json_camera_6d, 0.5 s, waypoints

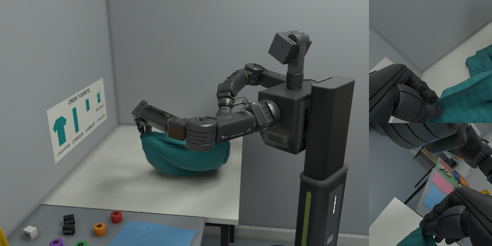R 169 49 1453, -1 99 17, -24 16 -96, 0, tips 11 38 105, 19 43 106, 1 43 106, -11 38 102, -23 40 92. L -150 39 1508, -1 79 61, 10 61 -78, 0, tips 12 -31 105, 18 -44 106, 4 -43 107, -11 -39 103, -24 -40 92. Base. Camera 775, -3 -94 -34
{"right": {"position": [0.169, 0.049, 1.453], "rotation": [0.970, 0.052, -0.239, -0.245, 0.158, -0.957], "gripper": 0.000, "thumb": [0.011, 0.038, 0.105], "index": [0.019, 0.043, 0.106], "middle": [0.001, 0.043, 0.106], "ring": [-0.011, 0.038, 0.102], "little": [-0.023, 0.040, 0.092]}, "left": {"position": [-0.150, 0.039, 1.508], "rotation": [0.995, -0.056, 0.080, 0.098, 0.612, -0.785], "gripper": 0.000, "thumb": [0.012, -0.031, 0.105], "index": [0.018, -0.044, 0.106], "middle": [0.004, -0.043, 0.107], "ring": [-0.011, -0.039, 0.103], "little": [-0.024, -0.040, 0.092]}, "base": [0.000, 0.000, 0.000]}

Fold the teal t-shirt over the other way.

{"right": {"position": [0.166, 0.107, 1.444], "rotation": [0.970, 0.062, -0.236, -0.242, 0.143, -0.960], "gripper": 0.000, "thumb": [0.018, 0.072, 0.085], "index": [0.015, 0.023, 0.096], "middle": [0.004, 0.033, 0.100], "ring": [-0.011, 0.039, 0.102], "little": [-0.023, 0.041, 0.092]}, "left": {"position": [-0.153, 0.096, 1.498], "rotation": [0.995, -0.059, 0.080, 0.099, 0.602, -0.792], "gripper": 0.000, "thumb": [0.018, -0.066, 0.085], "index": [0.016, -0.022, 0.095], "middle": [0.005, -0.030, 0.100], "ring": [-0.010, -0.039, 0.102], "little": [-0.023, -0.041, 0.092]}, "base": [0.000, 0.000, 0.000]}
